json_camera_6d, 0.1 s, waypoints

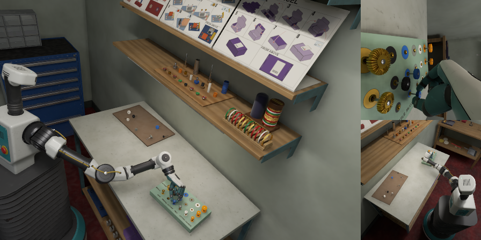R -28 420 1387, -22 97 -9, 97 20 -15, 4, tips 15 32 124, 16 59 125, 7 44 70, -10 41 63, -21 40 56. Base. Camera 1189, 13 -81 -57
{"arm": {"position": [-0.028, 0.420, 1.387], "rotation": [0.126, 0.124, 0.984, 0.968, 0.200, -0.150], "gripper": 0.004, "thumb": [0.015, 0.032, 0.124], "index": [0.016, 0.059, 0.125], "middle": [0.007, 0.044, 0.070], "ring": [-0.010, 0.041, 0.063], "little": [-0.021, 0.040, 0.056]}, "base": [0.000, 0.000, 0.000]}

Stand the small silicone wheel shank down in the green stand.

{"arm": {"position": [-0.027, 0.420, 1.387], "rotation": [0.126, 0.123, 0.984, 0.968, 0.200, -0.149], "gripper": 0.000, "thumb": [0.015, 0.035, 0.124], "index": [0.016, 0.056, 0.124], "middle": [0.007, 0.043, 0.070], "ring": [-0.010, 0.041, 0.062], "little": [-0.020, 0.039, 0.056]}, "base": [0.000, 0.000, 0.001]}
